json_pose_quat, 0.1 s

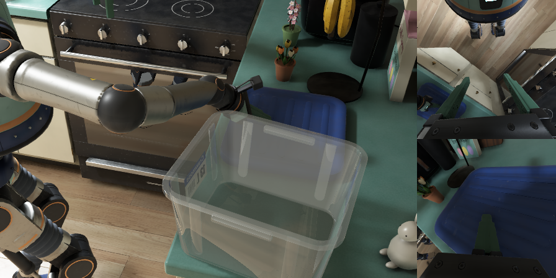R 622 -391 39, 77 0 -64, -33 -86 -39, 0. L 346 -33 270, 0 0 -100, 0 100 0, 80. Camera -68 -1200 807, 42 66 -62, 85 -52 2
{"right": {"position": [0.622, -0.391, 0.039], "rotation": [0.112, -0.872, 0.244, -0.410], "gripper": 0.000}, "left": {"position": [0.346, -0.033, 0.270], "rotation": [0.000, 0.000, -1.000, 0.000], "gripper": 0.080}}

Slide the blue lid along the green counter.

{"right": {"position": [0.622, -0.391, 0.037]}}
